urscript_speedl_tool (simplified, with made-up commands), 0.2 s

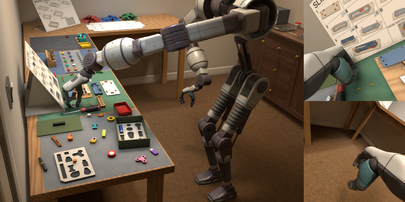R 297 1161 2261, 0 100 1, -77 -1 64, 60, tips 21 18 153, 30 98 155, 6 98 154. L -392 805 1531, 0 100 -2, 88 1 47, 8, tips 21 -38 153, 24 -79 155, 9 -54 82. Base. Camera 1676, 1 45 89, 100 -2 0

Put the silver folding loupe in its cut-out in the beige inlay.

right: speedl(in_tool([0.000, 0.000, 0.000, 0.00, 0.00, 0.00]), a=5)
right: rq_move(126)
right: set_thumb([0.000, 0.000, 0.000])
right: set_index([0.000, 0.000, 0.000])
right: set_middle([0.000, 0.000, 0.000])
left: speedl(in_tool([0.000, 0.003, -0.080, 0.00, 0.00, 0.02]), a=5)
left: rq_move(255)
left: set_thumb([0.000, 0.000, 0.000])
left: set_index([0.000, 0.000, 0.000])
left: set_middle([0.000, -0.003, -0.008])
set_base([0.000, 0.000, 0.00])
